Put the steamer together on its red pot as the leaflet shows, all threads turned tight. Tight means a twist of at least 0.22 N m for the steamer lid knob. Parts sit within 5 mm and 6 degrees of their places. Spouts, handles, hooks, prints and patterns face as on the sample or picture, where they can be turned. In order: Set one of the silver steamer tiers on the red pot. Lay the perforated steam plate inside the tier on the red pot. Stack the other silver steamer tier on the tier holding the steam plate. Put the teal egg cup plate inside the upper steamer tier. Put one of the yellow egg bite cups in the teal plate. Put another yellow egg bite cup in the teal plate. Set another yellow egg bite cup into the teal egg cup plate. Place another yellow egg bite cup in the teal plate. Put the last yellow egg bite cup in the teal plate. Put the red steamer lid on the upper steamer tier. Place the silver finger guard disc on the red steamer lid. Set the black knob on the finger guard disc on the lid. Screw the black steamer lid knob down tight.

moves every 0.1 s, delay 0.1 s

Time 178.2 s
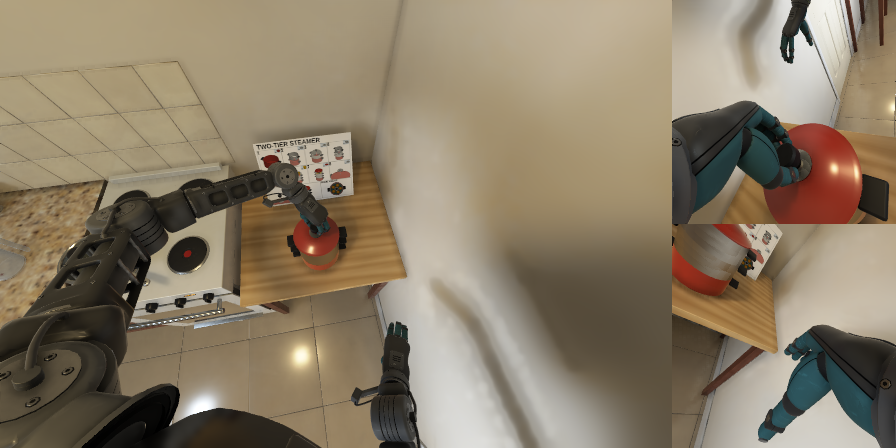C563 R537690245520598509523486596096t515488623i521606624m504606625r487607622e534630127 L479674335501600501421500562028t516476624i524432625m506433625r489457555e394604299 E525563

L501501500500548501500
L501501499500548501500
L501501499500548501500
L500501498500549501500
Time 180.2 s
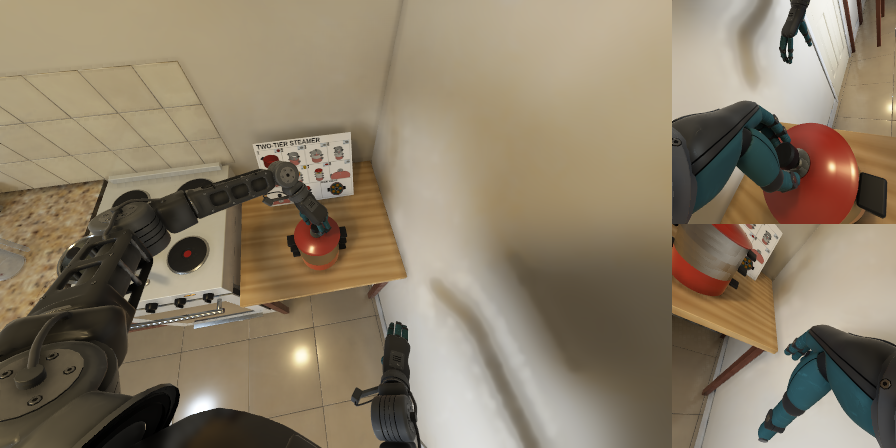C563 R537690245520598509523486596096t515488623i521606624m504606625r487607622e534630127 L478674335500600500411500547043t515482624i524424625m506424626r490460564e390604296 E525563

L500499499500456499500
L499500498500459499500
L500500498500462500500e486502487
L501500497500462500500e492517482
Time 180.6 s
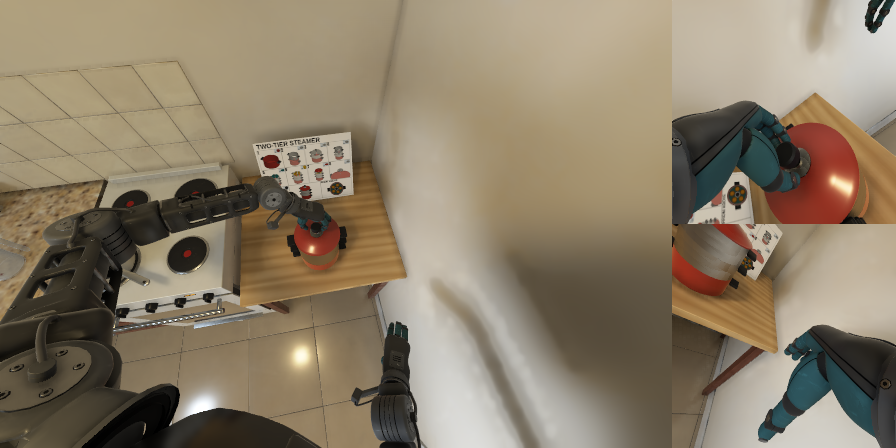C563 R537690245520598509523486596096t515488623i521606624m504606625r487607622e534630127 L478674335500600500401500483043t515482624i524424625m506424626r490459566e379600290 E525563

L502500498500460500500e498532476
L501500499500458499500e506543471
L500500501500453500500e516549470
L499501501500446501500
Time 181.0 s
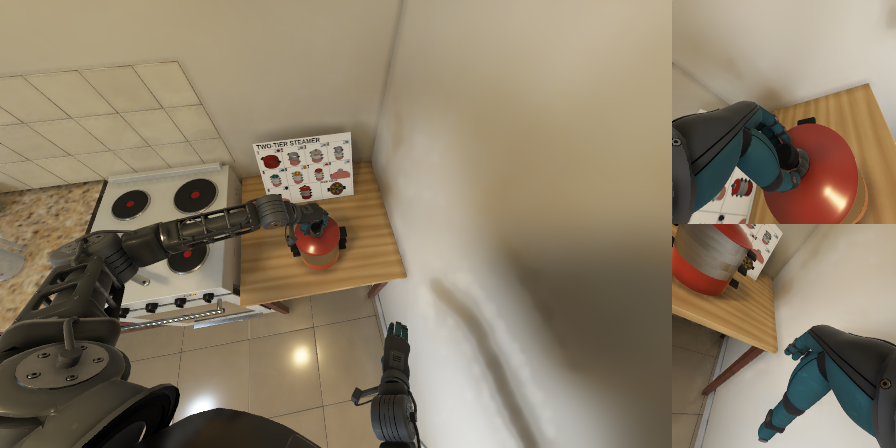C563 R537690245520598509523486596096t515488623i521606624m504606625r487607622e534630127 L478674334500600499425500434043t515482624i524424625m506424626r490459566e378612281 E525563

L500500501501442501500
L501500500501441500500
L501500501500441501500e557536492
L500501501500442501500
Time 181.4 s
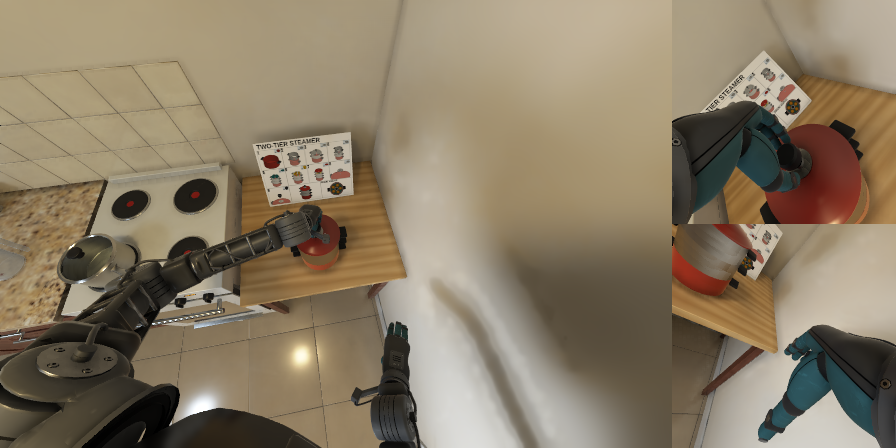C563 R537690245520598509523486596096t515488623i521606624m504606625r487607622e534630128 L478674334501600500484500401043t515482624i524424625m506424626r490459566e392630272 E525563

L501500501500456501500
L501500499499478501500
hold
hold
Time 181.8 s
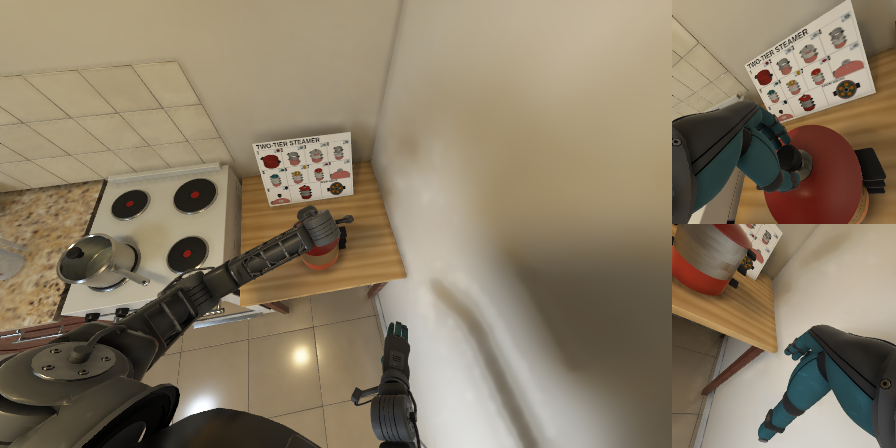C563 R537690245520598509523486596096t515488623i521606624m504606625r487607622e534630128 L478674335502600500553499415043t515482624i524424625m506424626r490459566e410639271 E525563

hold
hold
Lt500495500i499505500m500506500
L500501500500501500500
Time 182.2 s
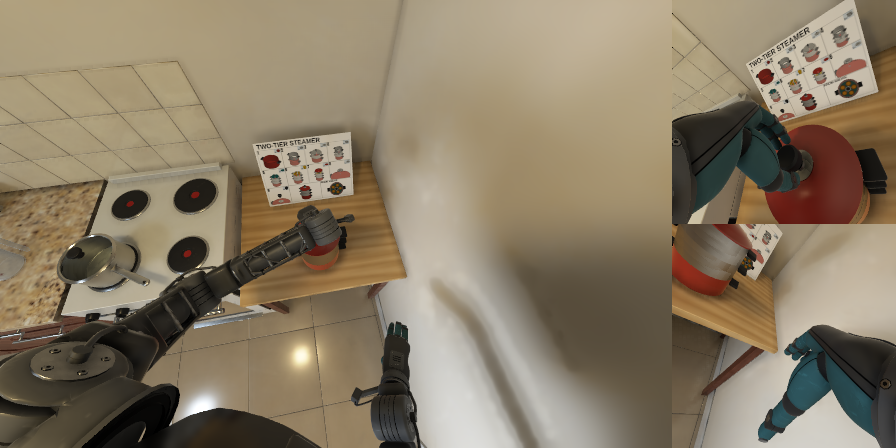C563 R537690245520598509523486596096t515488623i521606624m504606625r487607622e534630127 L478674335501600499553499415043t515482624i524424625m506425626r490459566e411639271 E525563

L501501500500502500500t500495500i500505500m500506500
L501501500500503500500t499499500i500505500m500506500
L500500500500503500500t499501500i500505500m500506500
L500501500500505500500i500505500m500501500
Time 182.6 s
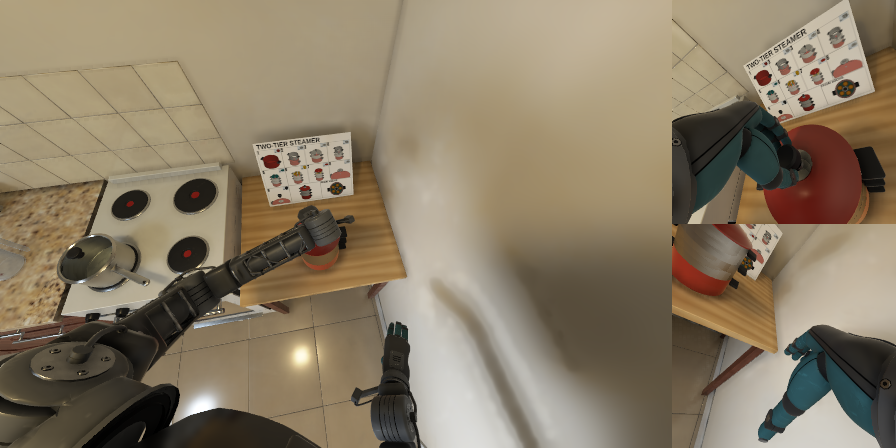C563 R537690245520598509523486596096t515488623i521606624m504606625r487607622e534630127 L479674335501600499550499414032t515478625i524431626m506432626r490459566e410638271 E525563

L501502499500508500500t500493499i500502500m500502499
L501502499500514500500t501483496i499504498m500505497r500500497
L501502498500522500500t502477494i499508497m499510496
L500502499500534500500t502481496m500509497r500500497
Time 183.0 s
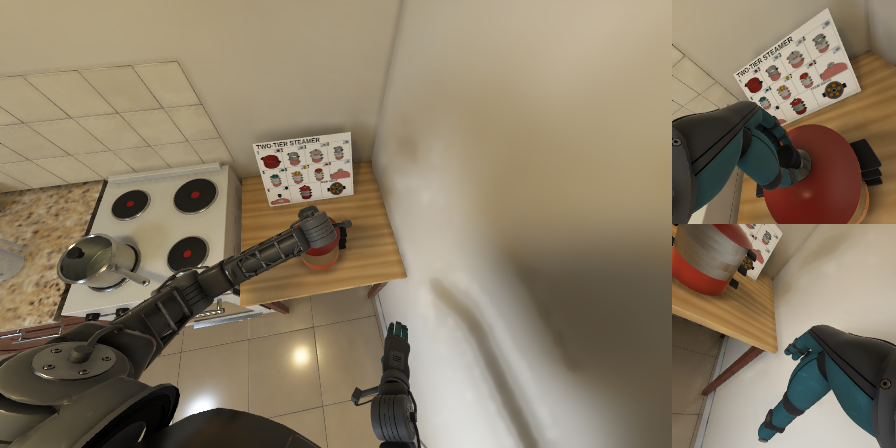C563 R537690245520598509523486596096t515488623i521606624m504606625r487607622e534630127 L479674335501600499536499407029t515476624i524432625m506433625r490459564e407637271 E525563

L499501499500542500500t501481495i499510497m500510496r500500497
L499501499500546500500t501480494m500511496
L499502499500547500500r500500497
L499502499500547499500r500499497
